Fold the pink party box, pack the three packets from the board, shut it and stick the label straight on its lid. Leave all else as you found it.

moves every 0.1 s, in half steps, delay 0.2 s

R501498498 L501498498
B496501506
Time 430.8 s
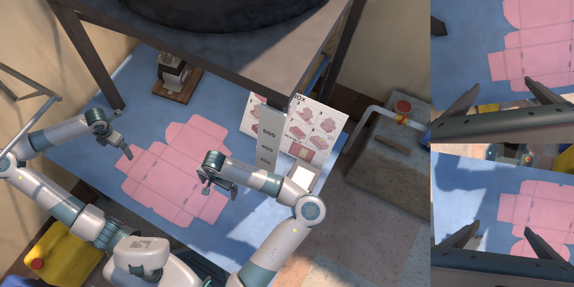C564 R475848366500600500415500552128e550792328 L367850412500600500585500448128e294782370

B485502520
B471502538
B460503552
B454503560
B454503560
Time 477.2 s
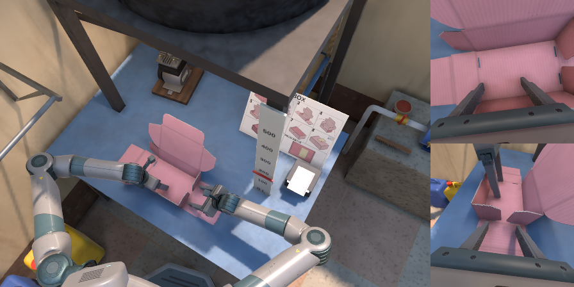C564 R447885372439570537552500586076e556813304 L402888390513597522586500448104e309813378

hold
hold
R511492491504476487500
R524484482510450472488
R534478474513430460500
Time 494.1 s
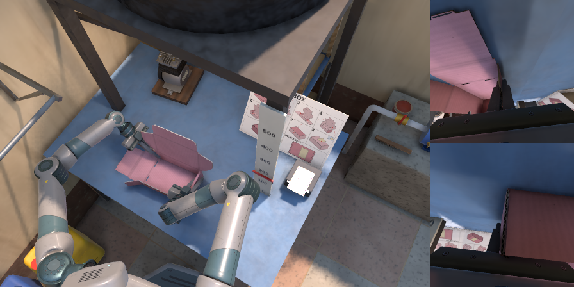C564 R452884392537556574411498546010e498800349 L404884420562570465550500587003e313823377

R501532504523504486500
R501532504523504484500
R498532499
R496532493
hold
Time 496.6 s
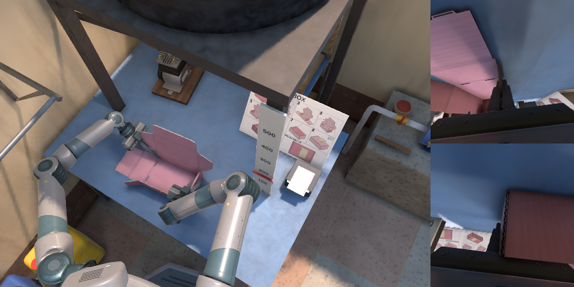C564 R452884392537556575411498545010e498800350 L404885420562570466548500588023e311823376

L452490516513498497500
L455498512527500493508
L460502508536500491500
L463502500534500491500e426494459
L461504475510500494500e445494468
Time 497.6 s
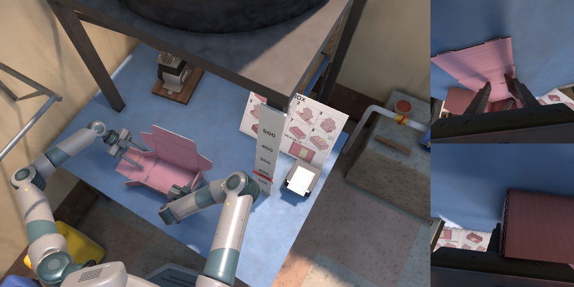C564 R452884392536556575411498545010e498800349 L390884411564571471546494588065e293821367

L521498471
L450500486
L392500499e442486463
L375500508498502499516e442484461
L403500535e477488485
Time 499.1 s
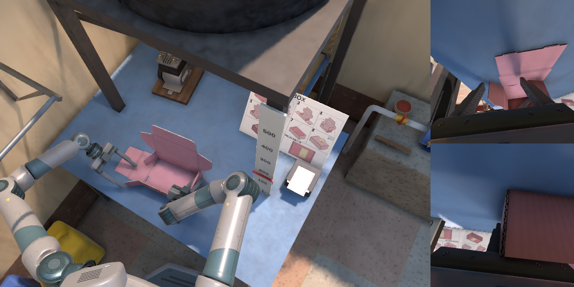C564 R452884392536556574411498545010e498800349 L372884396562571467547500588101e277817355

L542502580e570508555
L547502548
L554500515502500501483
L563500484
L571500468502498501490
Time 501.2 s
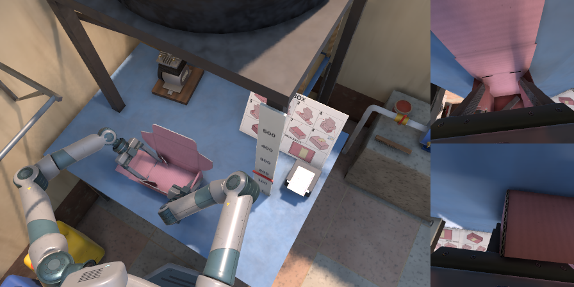C564 R452884392537556574411498545010e498800350 L396884403563571467547500588086e293821367

L490500506
hold
hold
hold
hold
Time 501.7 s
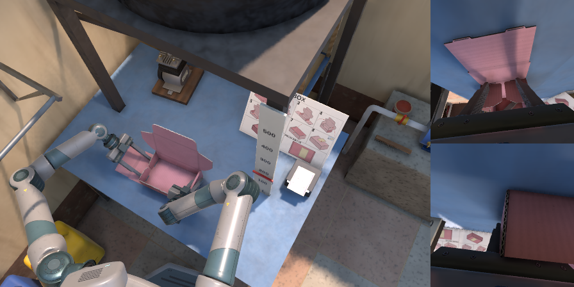C564 R452884392537556574411498545010e498800349 L389884407563571467547500588076e292821366

L501502502
L503504503
hold
hold
hold
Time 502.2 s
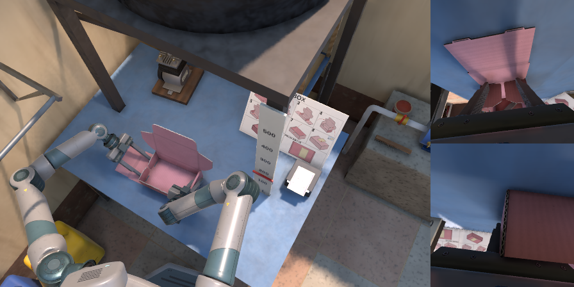C564 R452884392537556574411498545010e498800350 L389884407563571467547500588076e292821367

L484490506515528504500
L468482512531554509488
L457476519543576510500e536462533
L453480520547580511500
L452486522547582511500
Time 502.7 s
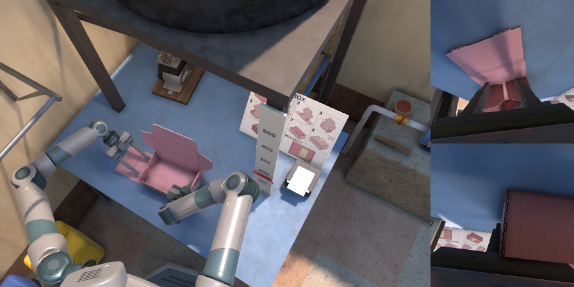C564 R452884392537556574411498545010e498800349 L386883408554576464562492578064e294819368

L450492523546582513500
L452502524546582513500
L453510526546582513500
L453518528546582513500e498480501
L454522531547582511500e490482497
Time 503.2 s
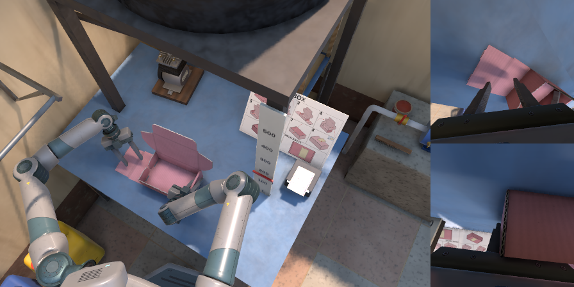C564 R452884392537556574411498545010e498800350 L375881413526591469595480523064e299812373

L456526531547582511500
L460530530545576511500
L471524521531554509500
L485518510517528505500
L496510505
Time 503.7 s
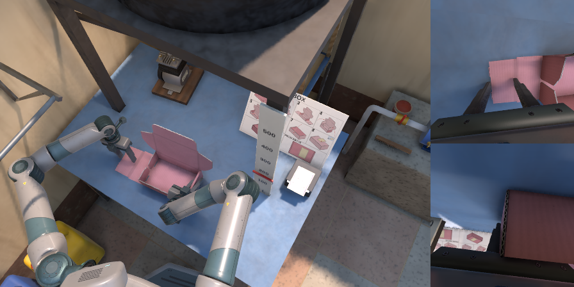C564 R452884392537556574411498545010e498800350 L365887420506600495590492457064e295809371

hold
L502502501
hold
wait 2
L505506491498496499500
L509510484498492499500
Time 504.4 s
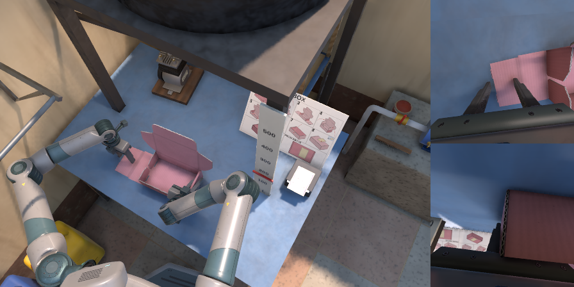C564 R452884392537556574411498545010e498800350 L364888420505600497588494453064e295810371

L513510483500492500500
L516504486500494500500
L517500490
L517496492
L519488493
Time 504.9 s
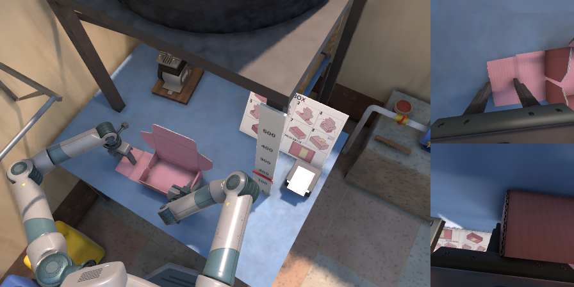C564 R452884392537556574411498545010e498800350 L366889418505600498590494457065e295811370

L519478491
L522470489
L524464490497502497507
L529460487
L531458486497500495500
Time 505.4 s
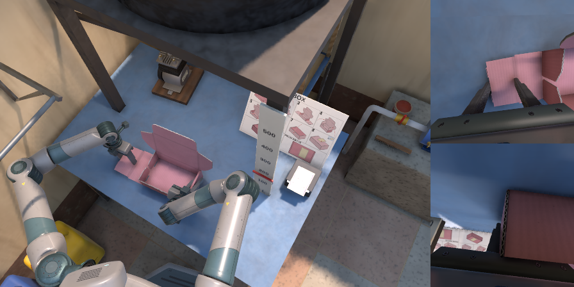C564 R452884392537556574411498545010e498800350 L367885418503600498590496457068e295809371

L536460483
L538462482e512482510
L546464478
L545468480496502493500
L509480496493502488500
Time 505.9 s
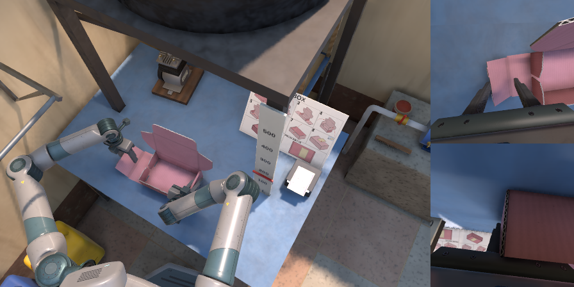C564 R452884392537556574411498545010e498800349 L372875415503600498590496457067e298804373

L461496520489502478500
L423512537486500469500
L411522543483498464476
L418530539482498462500
L430538536482500462467
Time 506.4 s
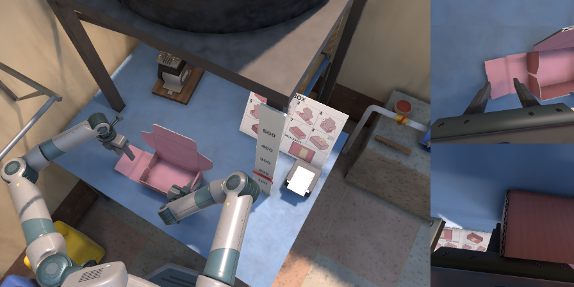C564 R452884392537556574411498545010e498800350 L367873418516598492589482457062e293805370

L449552525484500462500
L473560515485500465500
L490548506490498476500
L498526501
L502508501
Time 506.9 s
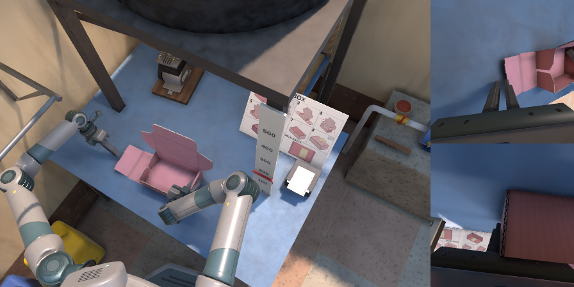C564 R452884392537556574411498545010e498800349 L354884424544587478579451462014e286815363

L500502500500500500486
hold
hold
hold
hold
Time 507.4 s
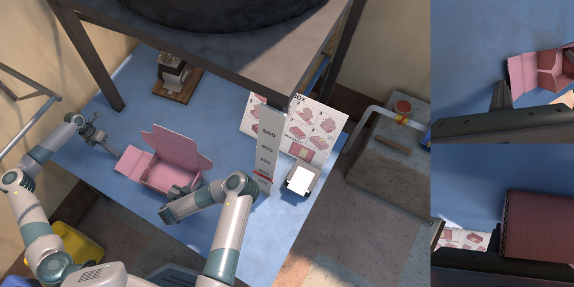C564 R452884392537556574411498545010e498800350 L354885424545586478578450463000e286816363

hold
L530504488e507498506
L559506475500502500500e510496509
L581504465e512498510
L581496463e512500510
L566472473503498497500e500498500
L548448484508494492510e486488492
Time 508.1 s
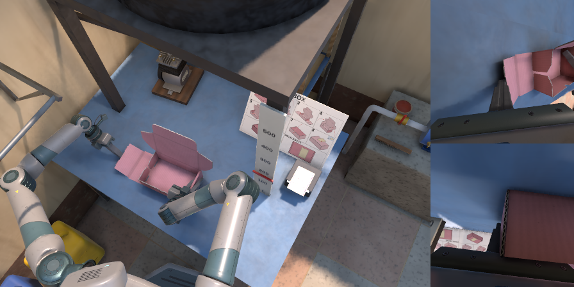C564 R452884392537556574411498545010e498800349 L365886419545587478578450462000e287815364

L541434493512490487500
L546432492516486482521
L558440492517484478500
L567450490519482476516
R509530505525502484500 L574468488522480475500
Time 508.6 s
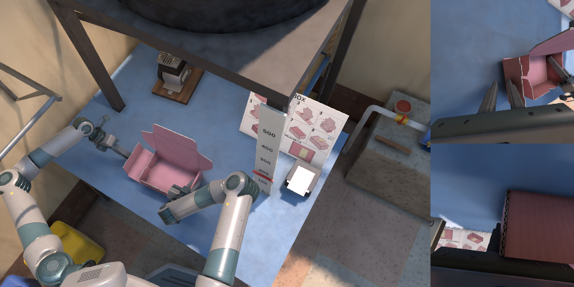C564 R452884392537556574411499546010e498800350 L375873416554584489576446463026e282812361

L580480487524476475512
L583494486527474477500
L585500486531474480500
L576506488533474486500
L565508491534476491500
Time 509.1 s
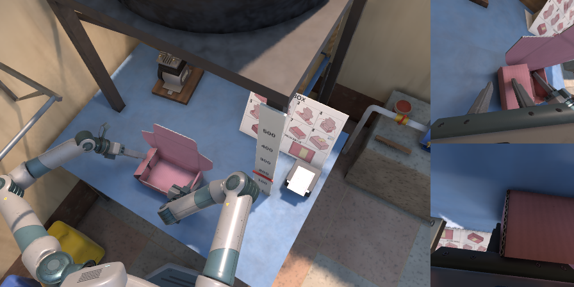C564 R452884392538556574411499546010e497800350 L391869413567573514572441465054e277814355

L549510497530480496500
L533512501527486501503
L522514504523490508500e518520511
L515514504521492512500
L511518505521492514500
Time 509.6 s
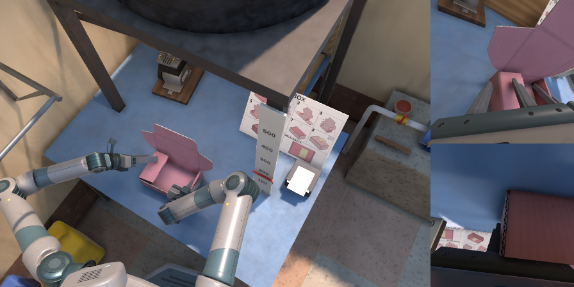C564 R452884392538556574411499546010e497800350 L401870412565566538576447463057e279819356

L506522508521492514500
L504524507521492514500
L504524509521494514500
L503528511526494518500
L503534513533492522495
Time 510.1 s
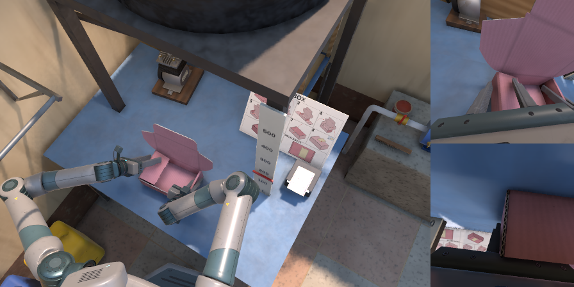C564 R452884392538556574411499546010e497800350 L403873413557564551582460460057e283825358

L500536515536492527500
L500532515538494527478
L495526519533496532500
L492522521523498536497
L490516520514498531500
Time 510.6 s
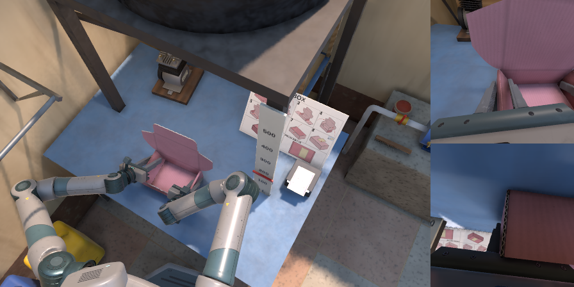C564 R452884392538556574411499546010e497800350 L403879416544558569589486456034e290834359

L490508514
hold
hold
hold
L500502508500500500500
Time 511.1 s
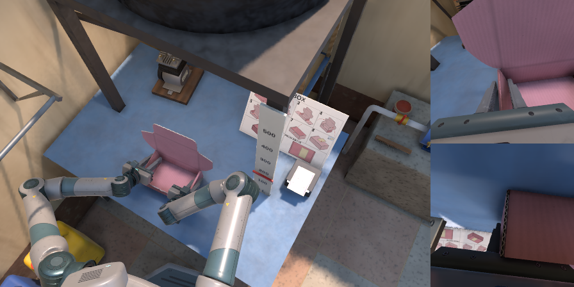C564 R452884392538556574411499546010e497800350 L402881418536559573590500456032e293836362

L501502511500502500476
L501502511
L500502508
hold
hold
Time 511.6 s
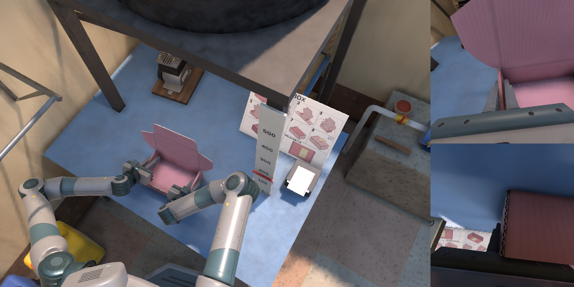C564 R452884392538556574411499546010e497800350 L402881418537559572589500455012e293835361

hold
L501500504502498501497
L501504504502498501497
L501510504
L501518504e504504501
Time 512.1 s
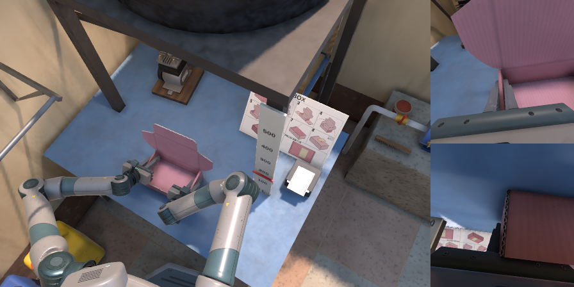C564 R452884392538556574411499546010e497800350 L402881418536559572589500455010e293835362

L501526504502500501500
L501532504507500498500
L503536505512500495500
L503536505515500492500
L501538502517500490500
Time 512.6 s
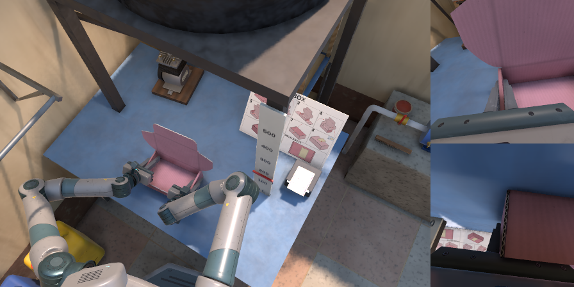C564 R452884392538556574411499546010e497801350 L402883419537555574589500455009e293837361

L499538498
L496536491
hold
L496538491
L499538496
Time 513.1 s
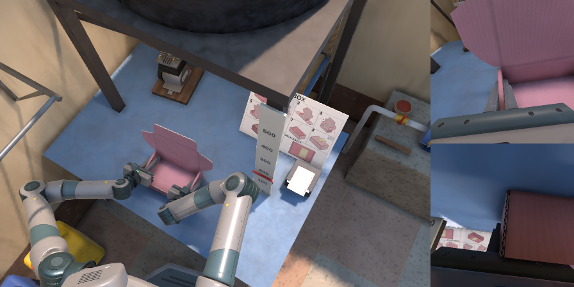C564 R452884392538555574411499546010e497801350 L402883419538553576589502455010e293838360

L502538499
L502540501
hold
hold
R507522506515500490500 L501522498497498497500
R506512508506498493520 L497504495484498504520
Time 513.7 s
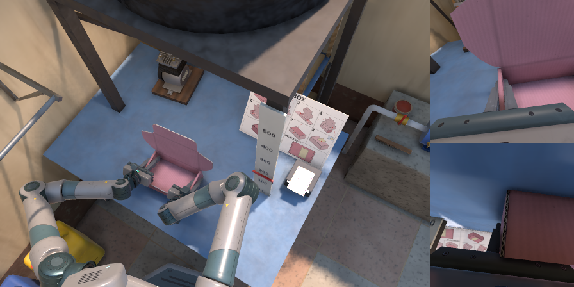C564 R452884392538555574411499546010e497801350 L402883419538553576589502455010e293838360

R504500509501498498500 L492480483481498507500
R504486509496496501500 L489446474488500507515e494456515
R498464493495498505500 L481430457487500509500e487442515
R487444471490498506514 L477422450483500510500
R479434457485500508500 L468422443475500514500
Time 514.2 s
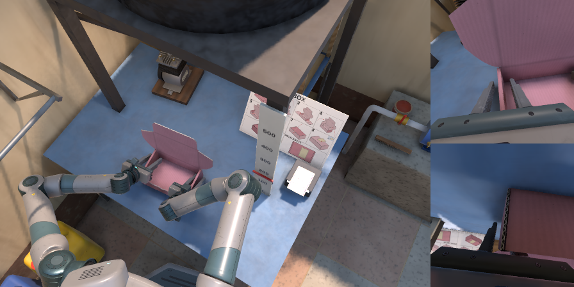C564 R452883393535561571411500545030e500796349 L400878416534566568590500456044e293831363

R478430452481500509500 L454424441466500517516
R483430451473500513500 L434434438460496518500
R489434449469502520516 L415442434458494517500
R508448457478516533500 L393458430458490517500
R525466461491532545536 L379470428456490517500
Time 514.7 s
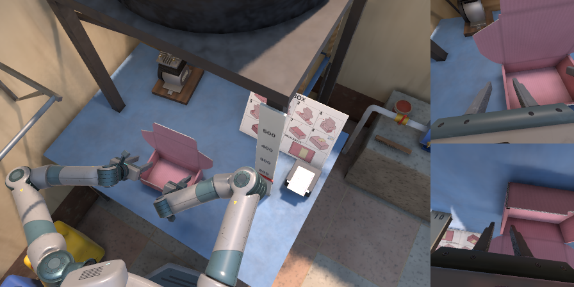C564 R448868383530574560411500545060e505784346 L389863404525582551590500457060e288815365

R544484469504544553500 L371482426455488519500e430446447
R556494472507550556500 L367490425455488519500e428452438
R559498469509550557500 L368494423455488519500
R557496466509552557500 L366496421456488517500
R556494464510552555500 L367494419456488517500
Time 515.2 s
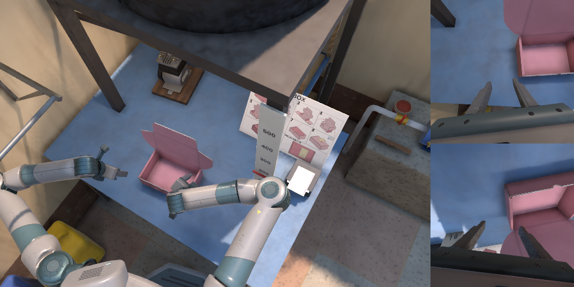C564 R455864377518583553429473566096e523785338 L364859391512595528593499464060e276805356

R556492464510552555500 L376490425458490515500
R557492466510550555500 L413490446470494512500
R559492469509550557500 L457494469
R560492473509550557500
R561492476507550556500e580540379
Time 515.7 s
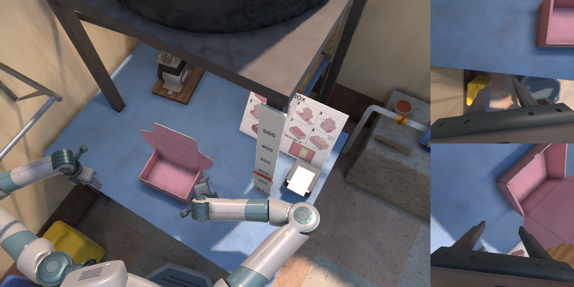C564 R468862369502584555481446582096e550798315 L339858376501600501596500471060e263800340

R562490478508550554500e572532377 L499498498
R564490481510550555500e565528371 L499498498
R565490485510550555500
R566490487510550555500
R565490489510550555500
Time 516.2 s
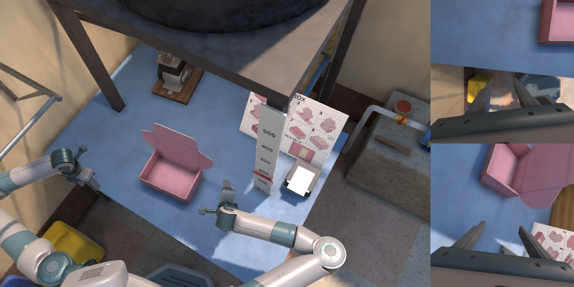C564 R482860365490578561535445576096e566805288 L339858376500600500596500471060e263800340

R567492490510550555500
R569492490509550557500
R571492493509552557500
R571490493510552555500
R570492495510550555500
